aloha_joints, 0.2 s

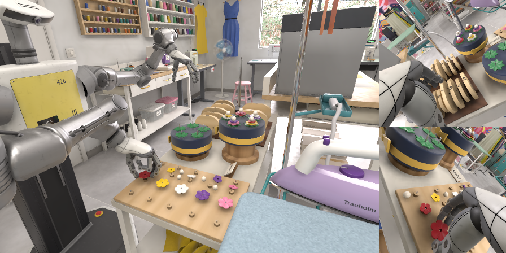R joints 77 40 -74 127 -133 79 -103, 451 14 43, 0 0 -100, 88 48 0, 36, tips 14 24 134, 26 76 135, 7 76 135, -11 43 67. L joints -10 78 50 113 -94 96 -168, 403 502 270, 0 0 -100, -100 0 0, 104, tips 9 10 133, 25 -112 135, 6 -113 135, -11 -113 131. Torso joints 580. Base. Camera 831 -468 452, -36 85 -38, 93 37 -5
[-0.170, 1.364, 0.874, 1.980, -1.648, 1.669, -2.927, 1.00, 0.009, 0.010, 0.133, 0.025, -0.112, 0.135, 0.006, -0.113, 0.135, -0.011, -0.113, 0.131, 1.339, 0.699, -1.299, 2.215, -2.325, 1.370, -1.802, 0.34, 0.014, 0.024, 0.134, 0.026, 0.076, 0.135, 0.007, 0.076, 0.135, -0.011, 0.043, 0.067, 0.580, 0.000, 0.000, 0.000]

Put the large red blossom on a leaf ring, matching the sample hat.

[-0.170, 1.364, 0.874, 1.979, -1.648, 1.669, -2.928, 1.00, 0.009, 0.010, 0.133, 0.025, -0.112, 0.135, 0.006, -0.113, 0.135, -0.011, -0.113, 0.131, 1.394, 0.689, -1.257, 2.207, -2.251, 1.409, -1.792, 0.20, 0.015, 0.033, 0.132, 0.025, 0.071, 0.134, 0.007, 0.073, 0.134, -0.011, 0.044, 0.064, 0.580, 0.000, 0.000, 0.000]
